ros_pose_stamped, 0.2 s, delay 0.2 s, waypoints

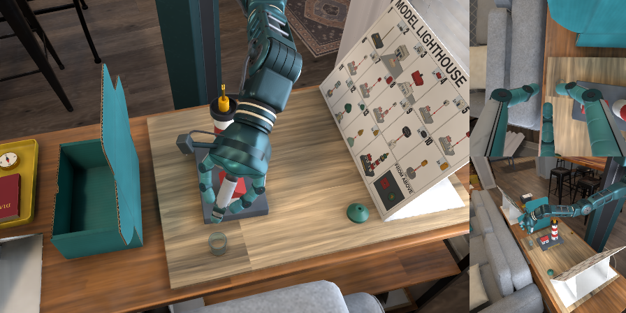R 218 -708 203, -20 -37 -91, -7 93 -37, 33, tips 0 -25 153, 21 12 152, -22 13 153. Base. Camera 343 -1026 792, -18 57 -80, 96 29 -1
pose: {position: {x: 0.2184, y: -0.7085, z: 0.2032}, orientation: {x: 0.015, y: -0.976, z: 0.189, w: 0.106}}
gripper: {position: 0.0331}
thumb: {thumb_x: 0.0000, thumb_y: -0.0250, thumb_z: 0.1527}
index: {index_x: 0.0213, index_y: 0.0123, index_z: 0.1524}
middle: {middle_x: -0.0217, middle_y: 0.0125, middle_z: 0.1527}
base: {forward: 0.0000, left: 0.0000, turn_left: 0.000}

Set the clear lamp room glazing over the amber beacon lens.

pose: {position: {x: 0.2181, y: -0.7081, z: 0.1664}, orientation: {x: 0.015, y: -0.976, z: 0.189, w: 0.106}}
gripper: {position: 0.0332}
index: {index_x: 0.0214, index_y: 0.0119, index_z: 0.1524}
middle: {middle_x: -0.0208, middle_y: 0.0124, middle_z: 0.1526}
base: {forward: -0.0003, left: 0.0000, turn_left: -0.001}
